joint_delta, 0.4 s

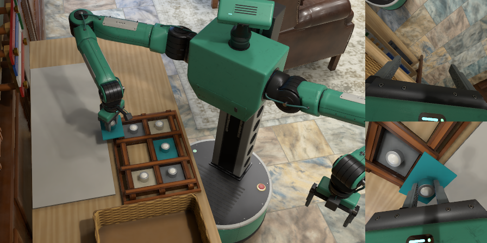R joints 101 68 -107 130 -92 90 -32, 422 -329 869, -5 -12 -99, 100 5 -6, 35. L joints 3 104 11 106 108 -99 19, 438 537 1060, 0 0 -100, 0 100 0, 110. Torso joints 542. Base. Camera 1282 514 2195, -58 -35 -74, -56 83 5

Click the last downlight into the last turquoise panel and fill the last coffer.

R485331519477541479640466 L502499499501499499500500 B500500500
